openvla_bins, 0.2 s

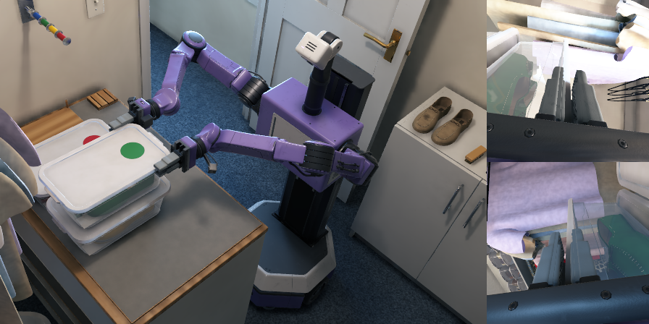R -396 -104 1626, -70 45 -56, -12 69 71, 13. L -241 21 1530, -69 46 -55, 11 -69 -71, 13. Base. Camera 2204, 11 -69 -72

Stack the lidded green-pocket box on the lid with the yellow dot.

127 132 131 128 128 128 0 128 131 131 128 128 128 0 128 128 128
